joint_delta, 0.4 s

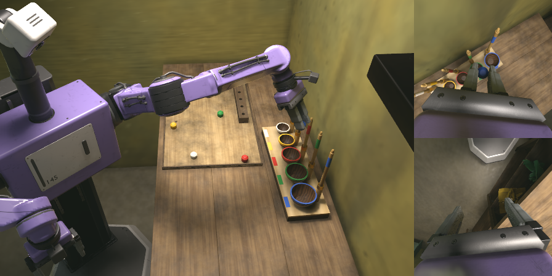R joints 158 40 38 133 -30 -76 81, 355 -161 182, 0 0 -100, 0 100 0, 94. L joints 124 -5 -82 88 116 -92 132, 516 590 299, 56 9 -83, 15 -99 0, 25. Torso joints 695. Base. Camera 930 -194 1058, -52 49 -70, 68 73 0

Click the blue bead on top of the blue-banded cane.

R500500500500499501500500 L454607537189484511646490
